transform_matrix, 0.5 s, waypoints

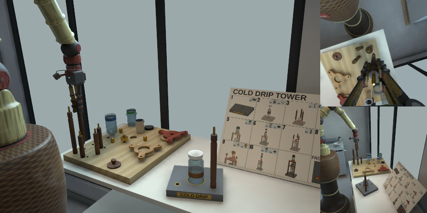R 420 244 1039, 0 1 -100, 0 100 1, 20. Base. Camera -122 -916 1403, 64 71 -29, 73 -68 -4
matrix: -1.000 0.002 0.004 0.420 0.002 1.000 0.010 0.244 -0.004 0.010 -1.000 1.039; gripper: 0.020
base: 0.000 0.000 0.000

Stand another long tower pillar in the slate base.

matrix: -1.000 0.002 -0.001 0.435 0.002 1.000 0.002 0.208 0.001 0.002 -1.000 1.138; gripper: 0.010
